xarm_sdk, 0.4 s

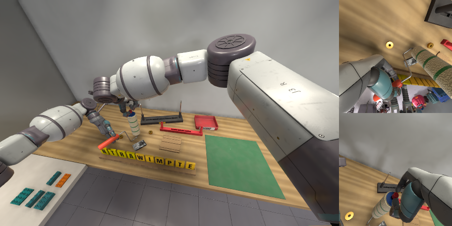R 765 146 1034, 9 -1 -100, 85 -51 8, 12, tips 24 35 134, 26 80 136, 9 54 89. L 682 258 926, -75 -66 -6, -5 -3 100, 21, tips 21 -37 153, 29 -77 154, 7 -78 154. Base. Camera 204 -11 1450, 78 -10 -62, -13 -99 0
right.set_servo_cartesian([765.3, 146.0, 1033.6, 175.6, -2.2, 59.2])
right.set_gripper_position(83)
right.move_thumb(24.0, 35.1, 133.6)
right.move_index(25.8, 79.9, 136.0)
right.move_middle(8.7, 54.4, 89.2)
left.set_servo_cartesian([682.4, 258.2, 925.9, 93.5, -0.5, -48.7])
left.set_gripper_position(147)
left.move_thumb(21.4, -36.5, 153.1)
left.move_index(29.3, -77.2, 154.4)
left.move_middle(6.7, -78.0, 154.5)
base.move(0.0, 0.0, 0.0)

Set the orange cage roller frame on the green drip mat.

right.set_servo_cartesian([765.3, 146.0, 1042.6, 175.6, -2.3, 59.2])
right.set_gripper_position(73)
right.move_thumb(24.1, 36.6, 133.6)
right.move_index(25.9, 80.5, 135.0)
right.move_middle(8.7, 54.4, 92.2)
left.set_servo_cartesian([682.3, 258.1, 926.4, 93.5, -0.4, -48.7])
left.set_gripper_position(40)
left.move_thumb(27.4, -68.5, 141.1)
left.move_index(29.0, -56.8, 147.1)
left.move_middle(6.3, -67.3, 150.0)
base.move(-0.1, -0.1, 0.0)
